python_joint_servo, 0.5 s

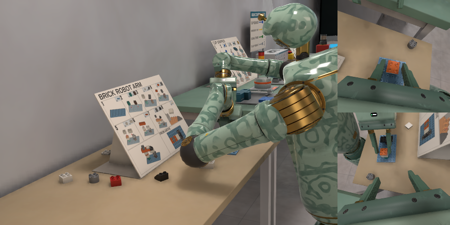R joints 103 64 -73 95 -96 114 -113, 524 -280 882, -19 54 -82, 94 34 0, 77. L joints 80 2 -67 106 -147 92 -22, 452 -168 818, 5 -63 -77, -100 -9 1, 44. Torso joints 133. Base. Camera -26 1174 1230, 47 -85 -23, -88 -48 -5
right.servo_j([1.805, 1.110, -1.273, 1.650, -1.672, 1.998, -1.969])
right.gripper.move(0.077)
left.servo_j([1.400, 0.043, -1.165, 1.846, -2.562, 1.607, -0.376])
left.gripper.move(0.044)
torso.move(0.133)
base.move(0.000, 0.000, 0.000)

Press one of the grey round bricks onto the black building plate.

right.servo_j([1.806, 1.111, -1.272, 1.652, -1.672, 1.998, -1.968])
left.servo_j([1.442, 0.036, -1.152, 1.850, -2.543, 1.637, -0.369])
left.gripper.move(0.045)
